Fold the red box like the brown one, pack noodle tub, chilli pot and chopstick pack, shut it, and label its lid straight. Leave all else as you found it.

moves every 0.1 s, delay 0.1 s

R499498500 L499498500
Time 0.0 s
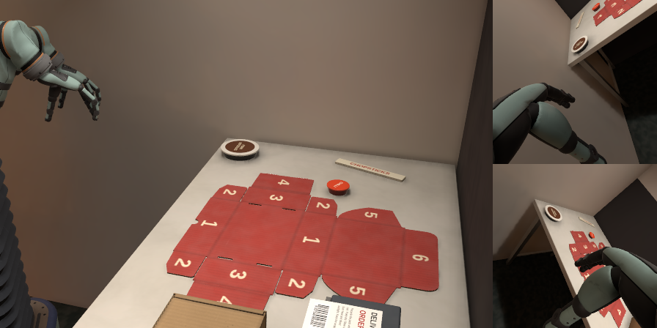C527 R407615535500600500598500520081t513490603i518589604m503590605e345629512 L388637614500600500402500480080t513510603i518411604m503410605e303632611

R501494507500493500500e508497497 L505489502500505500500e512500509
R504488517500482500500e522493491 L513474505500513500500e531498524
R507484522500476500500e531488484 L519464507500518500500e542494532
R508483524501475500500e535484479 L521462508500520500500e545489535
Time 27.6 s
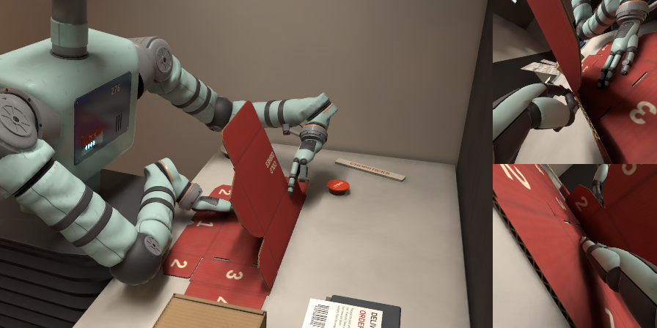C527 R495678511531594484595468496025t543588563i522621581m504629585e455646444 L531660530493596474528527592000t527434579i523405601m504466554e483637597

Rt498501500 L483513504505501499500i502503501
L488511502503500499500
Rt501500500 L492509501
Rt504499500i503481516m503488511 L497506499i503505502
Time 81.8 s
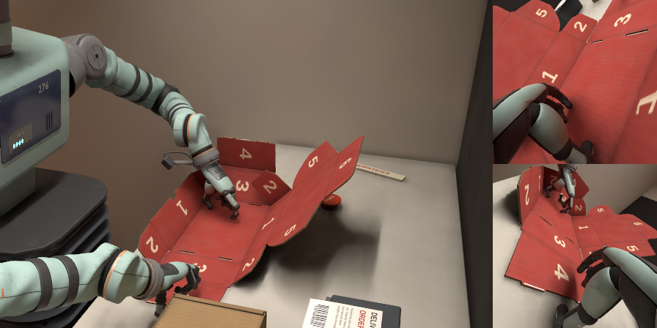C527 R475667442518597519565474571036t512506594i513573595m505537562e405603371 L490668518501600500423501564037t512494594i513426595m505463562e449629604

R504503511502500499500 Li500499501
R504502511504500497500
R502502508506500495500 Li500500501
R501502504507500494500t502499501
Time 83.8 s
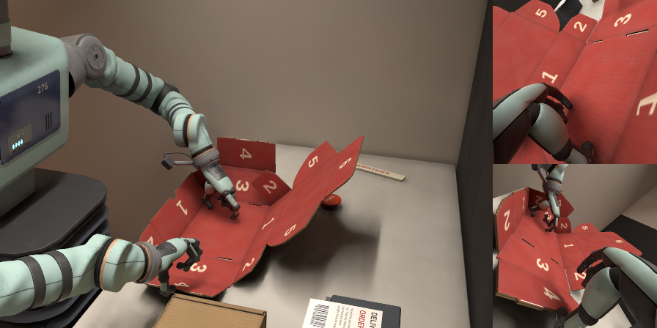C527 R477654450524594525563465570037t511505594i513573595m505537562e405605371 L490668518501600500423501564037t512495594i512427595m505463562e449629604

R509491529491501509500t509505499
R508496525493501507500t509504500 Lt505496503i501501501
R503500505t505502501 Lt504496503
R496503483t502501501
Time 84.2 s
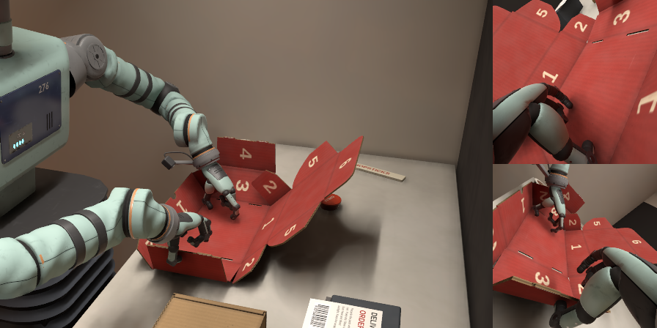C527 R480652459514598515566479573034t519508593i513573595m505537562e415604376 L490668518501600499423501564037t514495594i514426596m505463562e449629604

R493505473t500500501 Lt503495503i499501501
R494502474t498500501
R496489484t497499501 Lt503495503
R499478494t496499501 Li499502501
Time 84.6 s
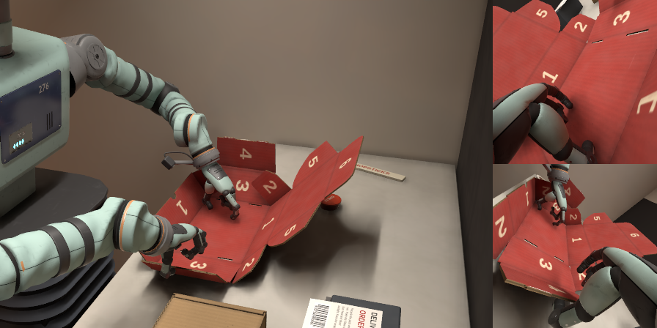C527 R477653448515598516566479572034t518508594i513573595m505537562e408599371 L490668518501600499423502564037t513495594i513426596m505463562e449629604

R501484499t495498500
R501494500t496498500
hold
hold
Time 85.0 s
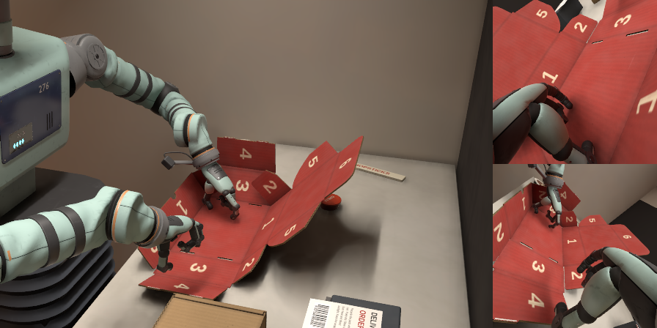C527 R476648447515598515566479572036t513506595i513573595m505537562e407596370 L490668518501600499424502564037t512495594i512426596m505463562e449629604

Lt504494503
hold
R502499502 Li500502500
hold
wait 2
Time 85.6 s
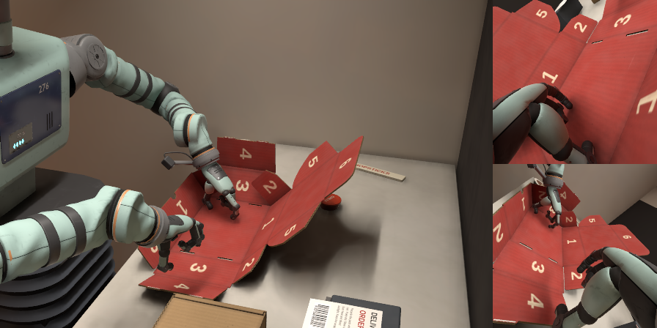C527 R477647447515598515566479572036t513506595i513573595m505537562e407596370 L490668518501600499424501564037t513495594i513427595m505463562e449629604

R501500501t503501501i500503501m500500501
Rt523514503i501515502m500499513
Rt542534496i504528499m498524538
Rt542552482i506535491m498568536 Li500503501
Rt520560469i507527488m499585511
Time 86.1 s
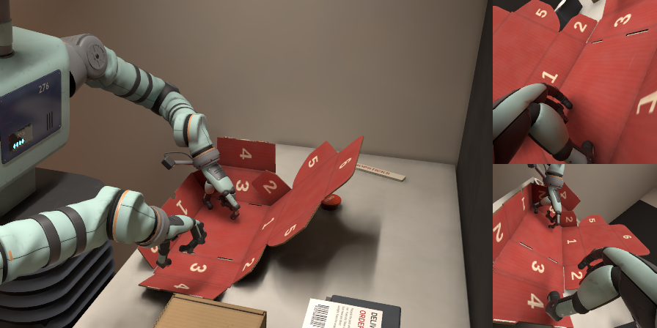C527 R477648447515598515566479572032t546526596i515595597m504546592e408596370 L490668518501600499423501564037t513495594i513427595m505463562e449629604

Rt495551470i506516490m501564488
Rt486531480i504509492
Rt489513492i502504496m500507494
Rt495498505i502495505m500480511
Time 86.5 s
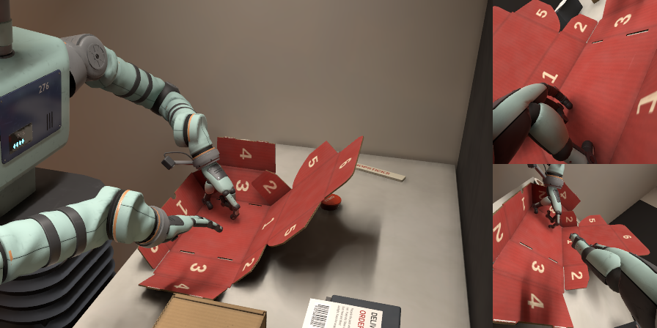C527 R477648447515598515566479572024t553584563i522618584m504624591e408596370 L490668518501600499424502564037t513495594i513427595m505463562e449629604

Rt492491512i502488511m500433510
Rt486486515i502478516m501414476
Rt481486511m501437453
Rt484490506m501476458
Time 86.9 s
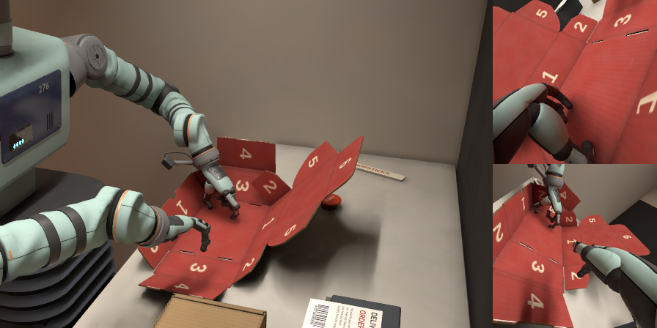C527 R477648447515598515566479572000t540574576i524602597m504543587e408596370 L490668518501600499423502564037t513495594i513427595m505463562e449629604

Rt491495501i500493503
Rt496497500m500500494
Rt499498500m500501496
R499496498497496502500m500501496
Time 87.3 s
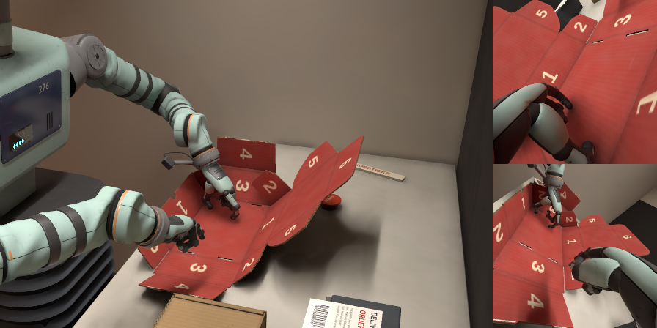C527 R477648447515598515566479572000t527567579i524593601m505533556e408596370 L490668518501600499423502564037t513495594i513427595m505463562e449629604

R496490493493489505500
R488491493492487506500t500499500m500500499
R480499497494491504500
R472508502497495503500
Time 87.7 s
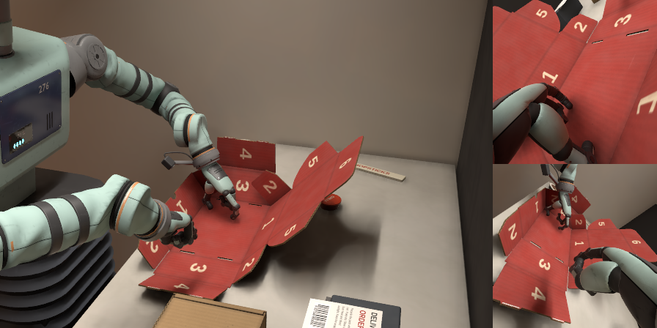C527 R472645444507599508556489582000t528566579i524592601m505534553e407590370 L490668518501600499424502564037t513495594i513427595m505463562e449629604

R464516505497495503500
R455526510497495503500
R448537516497495503500 Li501503500
R456534522498498502500
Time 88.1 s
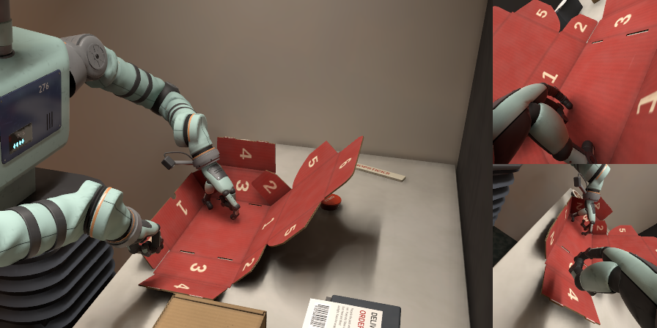C527 R454655447503600504550495586000t527565579i524592601m505534554e401595368 L490668518501600499424502564037t513495594i513427595m505463562e449629604

R478521526500503501500
R494512529501506500500
R499509530501507500500
R505506519501506500500 Li500502501
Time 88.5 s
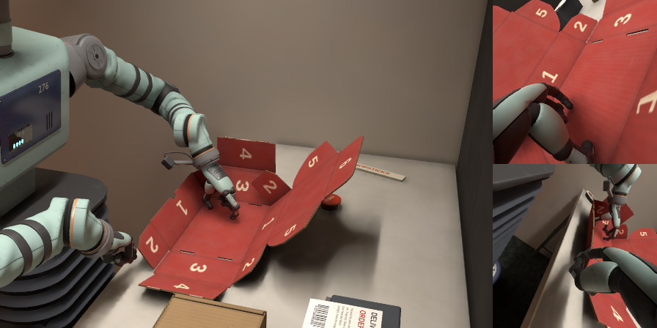C527 R445665461502600504555496583000t527565579i524592601m505534554e405610373 L490668518501600499423501564036t513494594i513427595m505463562e449629604

R514503500500503500500
R521499490500502500500
R525495490
R525492496500501500500i499499501
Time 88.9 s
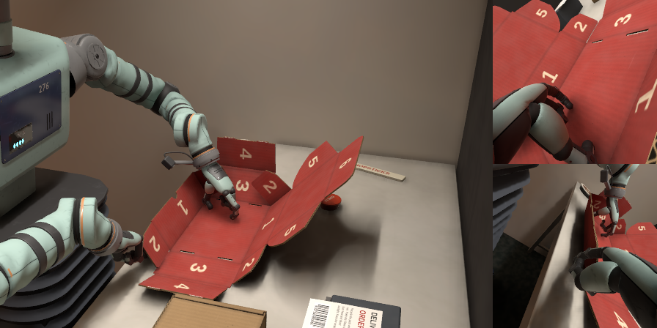C527 R451665459503600504558495581000t527565579i525592601m505534554e407609373 L490668518501600499423501564036t513494594i513427595m505463562e449629604

R524488504
R523487510i499500500
R522490515500498500500
R520493518500493500500i500502499 Li499501501
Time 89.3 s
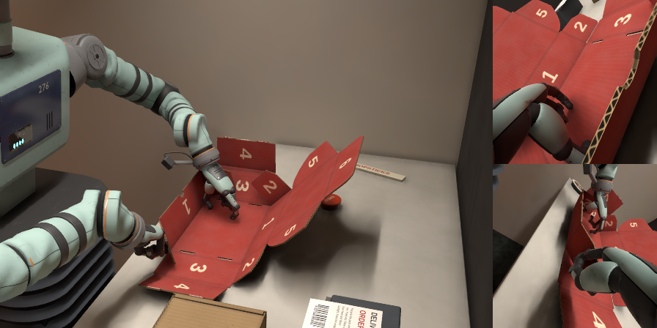C527 R462661462502600504558495581000t527565579i524590603m505534554e416606377 L490668518501600499423501564036t513494594i513428595m505463562e449629604

R518494520499489501500
R517496520498486501500i501503499
R516497519497483501500
R513498519497484501500i500504499
